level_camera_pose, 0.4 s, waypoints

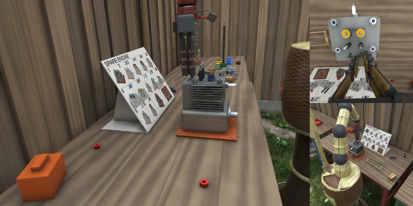R 109 164 805, 2 100 0, -30 0 -95, 14. Base. Camera 381, -2 33 94, 100 7 0
R527541451502600500470500405014 B500500500

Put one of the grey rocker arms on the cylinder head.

R527527461502600500461500408030
